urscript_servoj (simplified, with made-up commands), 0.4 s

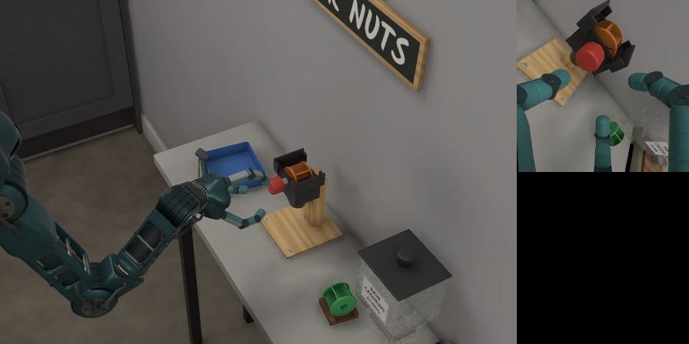R joints 21 14 128 44 -98 57, 571 -82 208, 89 -17 -42, 0 -93 38, 68, tips 0 -49 153, 35 20 152, -33 19 152. Torso joints 712. Base. Camera -126 -974 1343, 45 57 -69, 78 -62 0
servoj([0.3669, 0.2377, 2.2295, 0.7601, -1.7177, 0.9984])
rq_move(137)
set_thumb([0.000, -0.049, 0.153])
set_index([0.035, 0.020, 0.152])
set_middle([-0.033, 0.019, 0.152])
set_torso([0.712])
set_base([0.000, 0.000, 0.0000])

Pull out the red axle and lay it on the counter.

servoj([0.2483, 0.2928, 2.1866, 0.6459, -1.7361, 0.9907])
rq_move(166)
set_thumb([0.000, -0.039, 0.153])
set_index([0.029, 0.017, 0.151])
set_middle([-0.028, 0.016, 0.151])
set_base([0.000, 0.000, 0.0001])
